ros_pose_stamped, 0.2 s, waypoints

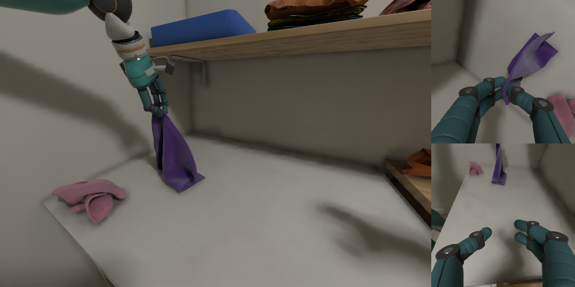R 452 -225 980, 15 80 -59, 99 -10 12, 36, tips 0 -27 145, 12 25 146, -12 26 146. L 504 373 990, 44 12 -89, -84 -31 -45, 0, tips 0 9 146, 12 -4 147, -12 -3 148. Base. Head 26 24. Camera 191 40 1073, 82 40 -41, 43 -90 0
right_pose: {position: {x: 0.4520, y: -0.2254, z: 0.9803}, orientation: {x: -0.641, y: -0.619, z: -0.370, w: 0.264}}
right_gripper: {position: 0.0356}
right_thumb: {thumb_x: 0.0000, thumb_y: -0.0270, thumb_z: 0.1455}
right_index: {index_x: 0.0115, index_y: 0.0254, index_z: 0.1464}
right_middle: {middle_x: -0.0115, middle_y: 0.0259, middle_z: 0.1464}
left_pose: {position: {x: 0.5038, y: 0.3726, z: 0.9903}, orientation: {x: -0.796, y: 0.559, z: -0.147, w: 0.181}}
left_gripper: {position: 0.0000}
left_thumb: {thumb_x: 0.0000, thumb_y: 0.0090, thumb_z: 0.1463}
left_index: {index_x: 0.0115, index_y: -0.0036, index_z: 0.1474}
left_middle: {middle_x: -0.0115, middle_y: -0.0033, middle_z: 0.1479}
base: {forward: 0.0000, left: 0.0000, turn_left: 0.000}
head: {pan: 0.450, tilt: 0.421}

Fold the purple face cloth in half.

right_gripper: {position: 0.0358}
right_thumb: {thumb_x: 0.0000, thumb_y: -0.0271, thumb_z: 0.1454}
right_index: {index_x: 0.0115, index_y: 0.0249, index_z: 0.1464}
right_middle: {middle_x: -0.0115, middle_y: 0.0260, middle_z: 0.1463}
left_pose: {position: {x: 0.5018, y: 0.3672, z: 0.9962}, orientation: {x: -0.786, y: 0.576, z: -0.140, w: 0.178}}
left_thumb: {thumb_x: 0.0000, thumb_y: -0.0036, thumb_z: 0.1406}
left_index: {index_x: 0.0115, index_y: 0.0064, index_z: 0.1429}
left_middle: {middle_x: -0.0115, middle_y: 0.0070, middle_z: 0.1434}
